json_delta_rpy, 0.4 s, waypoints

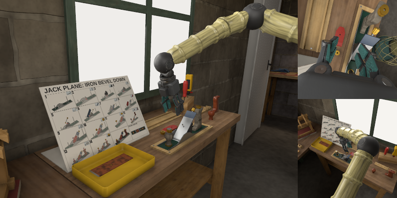R 825 -318 128, -19 -30 -93, -86 50 1, 60. Base. Camera 773 658 426, 16 -95 -26, -98 -18 3

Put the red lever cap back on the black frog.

{"arm": {"position": {"x": 7.2, "y": -40.0, "z": -15.6}, "rotation": {"roll": 11.5, "pitch": -7.0, "yaw": -0.6}}}
